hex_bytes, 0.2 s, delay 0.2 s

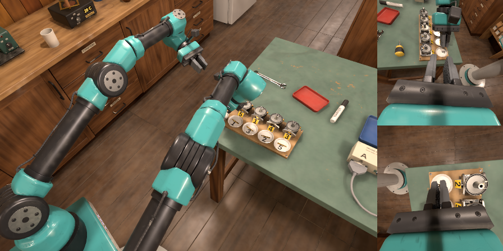R 73 764 657, -45 84 29, 53 -1 85, 5. L -6 666 787, 60 39 -70, -76 -1 -65, 18. Camera 1692, -7 80 59, 100 9 0

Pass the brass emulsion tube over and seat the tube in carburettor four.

8078026E377B9A7862FFF8688058FD800800800CDB
